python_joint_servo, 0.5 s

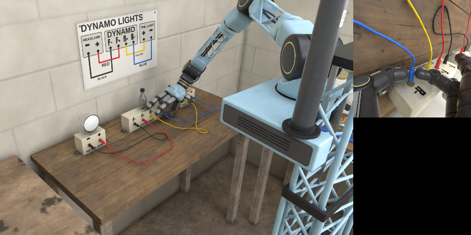R joints 35 79 29 80 15 42 -138, 762 -7 886, 0 69 -73, -19 72 67, 11, tips 0 -19 157, 30 96 176, 0 15 160, -30 96 175. Torso joints 753. Base. Camera -369 865 1692, 66 -56 -50, -64 -77 3
arm.servo_j([0.609, 1.385, 0.512, 1.402, 0.266, 0.740, -2.401])
arm.gripper.move(0.011)
arm.move_thumb(0.000, -0.019, 0.157)
arm.move_index(0.030, 0.096, 0.176)
arm.move_middle(0.000, 0.015, 0.160)
arm.move_ring(-0.030, 0.096, 0.175)
torso.move(0.753)
base.move(0.000, 0.000, 0.000)

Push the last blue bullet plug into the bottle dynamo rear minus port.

arm.servo_j([0.627, 1.372, 0.534, 1.454, 0.241, 0.650, -2.470])
arm.gripper.move(0.014)
arm.move_thumb(0.000, -0.020, 0.158)
arm.move_index(0.030, 0.118, 0.163)
arm.move_middle(0.000, 0.018, 0.160)
arm.move_ring(-0.030, 0.119, 0.161)
